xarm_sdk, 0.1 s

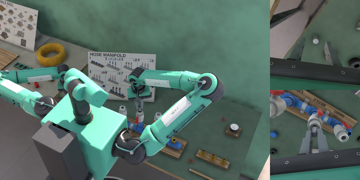R 361 -92 240, 0 0 -100, -62 79 0, 13. L 365 409 61, -1 0 -100, 49 -87 -1, 46. Base. Camera -547 -646 1443, 59 37 -71, 49 -87 -5
right.set_servo_cartesian([361.4, -91.8, 239.9, -179.9, -0.1, -141.8])
right.set_gripper_position(98)
left.set_servo_cartesian([364.7, 408.8, 61.1, -179.6, 0.3, 29.6])
left.set_gripper_position(356)
base.move(0.0, 0.0, 0.0)

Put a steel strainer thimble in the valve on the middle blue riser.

right.set_servo_cartesian([360.8, -92.5, 226.3, -179.9, 0.0, -141.7])
right.set_gripper_position(0)
left.set_servo_cartesian([364.7, 408.7, 61.1, -179.6, 0.3, 29.6])
base.move(0.0, 0.1, 0.0)
